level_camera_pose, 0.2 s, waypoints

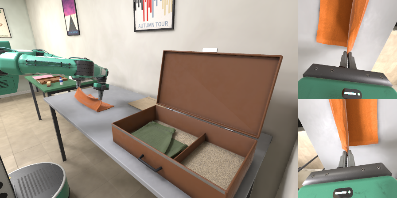R -395 438 1212, -15 98 -16, 69 22 69, 5. L -710 438 1544, -16 97 -16, -68 -22 -70, 4. Base. Camera 1345, 0 35 94, 100 1 0
R401610553485598484569522569005 L322610636484597484432478430004 B500500500

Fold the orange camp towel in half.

R405613556482596480568527568006 L326613639480596481433473431000
